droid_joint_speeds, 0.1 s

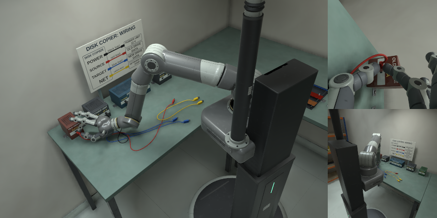R joints -42 69 3 92 2 -71 40, 583 609 61, 50 85 -19, 34 2 94, 5, tips 0 -17 176, 30 95 176, 0 11 178, -30 95 176. Torso joints 841. Base. Camera -544 704 1082, 66 -35 -67, -53 -84 -9

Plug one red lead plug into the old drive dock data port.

[0.00, 0.00, -0.04, -0.03, -0.03, 0.02, 0.05, 1.00, 0.000, 0.000, 0.000, 0.000, 0.000, 0.000, 0.000, 0.000, 0.000, 0.000, 0.000, 0.000, -0.014, 0.000, 0.000, 0.00]
